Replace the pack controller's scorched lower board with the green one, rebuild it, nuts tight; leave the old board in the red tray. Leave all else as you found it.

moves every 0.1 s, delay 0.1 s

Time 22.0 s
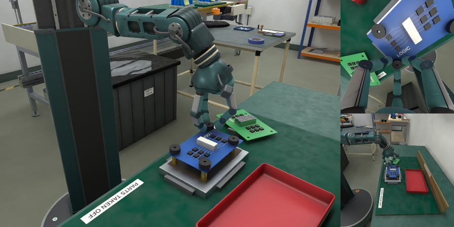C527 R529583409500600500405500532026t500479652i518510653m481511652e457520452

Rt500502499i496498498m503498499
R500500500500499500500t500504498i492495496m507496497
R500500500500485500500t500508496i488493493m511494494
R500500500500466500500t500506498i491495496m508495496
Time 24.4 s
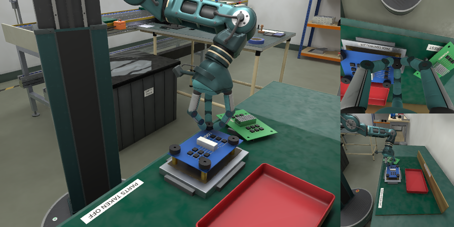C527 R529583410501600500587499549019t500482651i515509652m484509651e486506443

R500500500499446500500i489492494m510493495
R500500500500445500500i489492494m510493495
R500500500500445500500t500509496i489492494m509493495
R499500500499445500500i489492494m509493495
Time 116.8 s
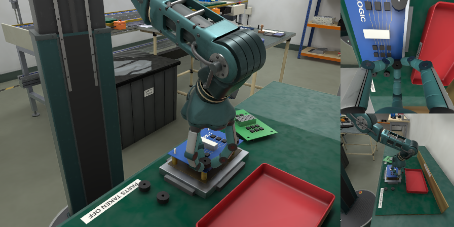C527 R522584371501600500536500407019t500482652i515509651m484509651e490498401

R500499501499446500500
R500500501499445500500
R500500500499445501500
R500500500499445501500
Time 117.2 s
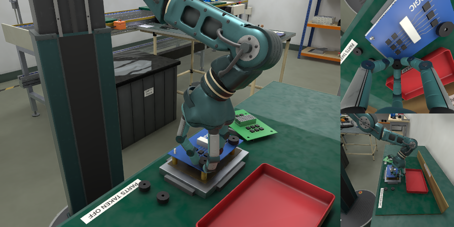C527 R522584371501600500596499474019t500482652i515509651m484509651e494499406

R500500500500445500500i489492494
R500500500500445500500i489492494
R500500500499446500500i489492494
R500500500499446500500i489492494
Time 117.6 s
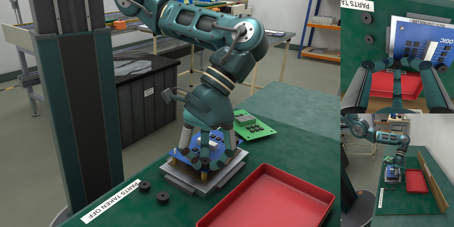C527 R522584371500600500584500554019t500482652i515509651m484509651e488509418

R499500501500446500500i489492494
R499500501500445500500i489492494
R500500500500445500500i489492494
R500500500500447499500t500505498i494496497m505497498
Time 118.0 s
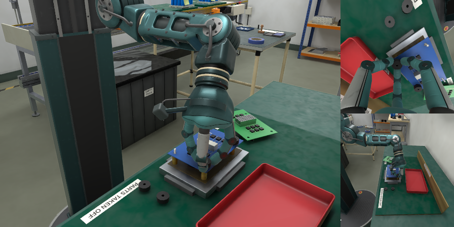C527 R522584371500600500517500599019t500482652i515509651m484509651e475517428

R499500500500450499500t500500501i499500500m500500501
R500499500499458499500t500499500i501500500m499501500
R500499500499478500500t500499500i501501500m499501500
R500499500500501500500t500498499i502501499m498501499
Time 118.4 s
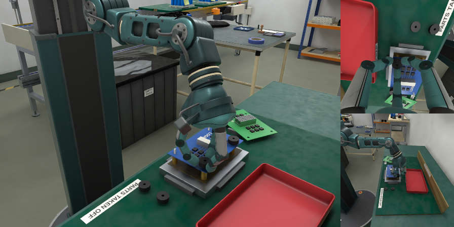C527 R522583371500600500452500588023t500480653i517510652m483510652e467520432

R500499500501525500500t500498499i502501499m498501499
R500500500501541500500t500494499i505503500m495503500
R500500500500549500500t500495500m496502501
R500500500500553501500i504502501
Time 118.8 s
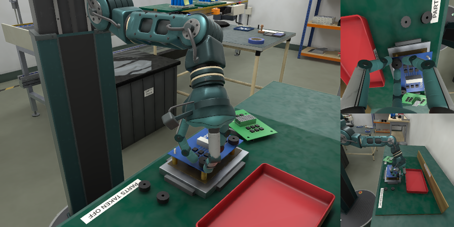C527 R522583371501600501493499600031t500476652i520511651m479512651e469520432

R500500499500555501500
R501500499500555500500
R501500500500554500500
R501500500500554501500m499500500
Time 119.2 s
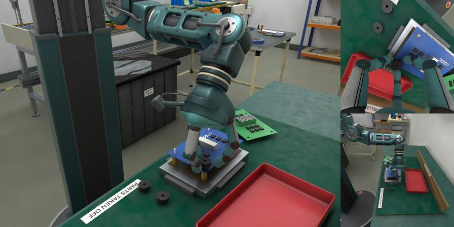C527 R522583371501600500568499573035t500474652i522513652m478513652e480515425

R500499499500555501500
R500499499501554500500
R500500500501554500500
R500500500500554500500
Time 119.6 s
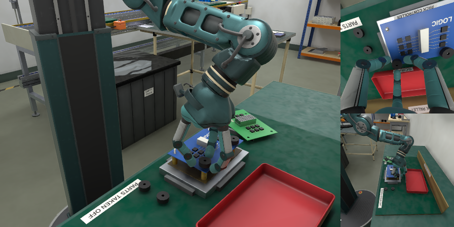C527 R522583371501600500600499499036t500474652i522513652m477513652e491505413

R499499499500554500500
R499499499501555500500
R499499499501555500500
R499500500500554500500
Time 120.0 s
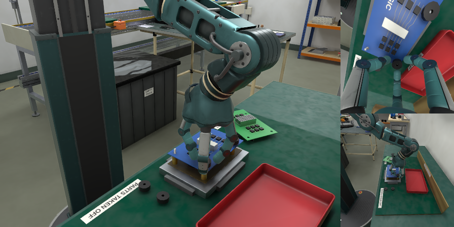C527 R522583371500600500567500425036t500474652i522513652m477513652e494497402

R500500500500554500500
R500500500500555500500
R499500500500555499500
R499501501500554499500
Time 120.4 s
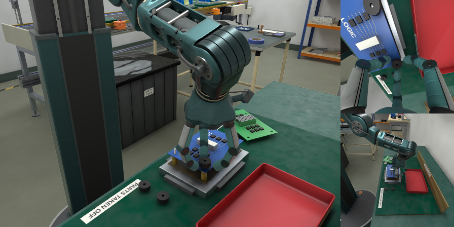C527 R522583371500600500490499401036t500474652i522513652m477513652e485502403

R499500501500554500500
R499500500500554500500
R500500501500554499500
R500500501500554499500
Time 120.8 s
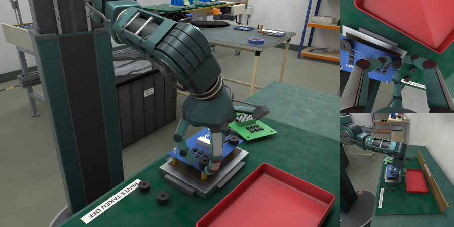C527 R522583371499600500427499432036t500474652i522513652m477513652e474513413

R499500501500555500500
R499501501500554500500
R500501501500551500500
R501500500500549500500
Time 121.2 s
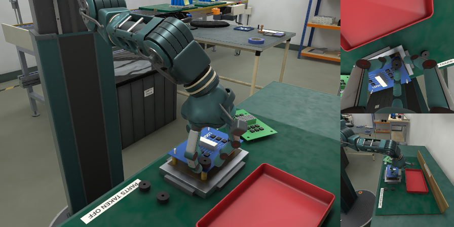C527 R522583371500600501402500517036t500474652i522513652m477513652e466519426

R501500500499535499500t500504500i496498500m504498500
R501501500499516499500
R500502501t500504500i496498500m504498500
Rt500504500i496498500m504498500
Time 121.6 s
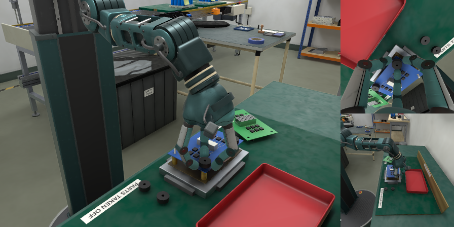C527 R522583371501600500417501556029t500477652i520511652m480511652e464520431

Rt500501500i499500500m501499500
Rt500504499i495497498m505497498
R500500500t500507496i491495495m509495495
R500500500500487501500t500512494i486492492m514492492
R500500500500468501500t500512495i486492493m514492493
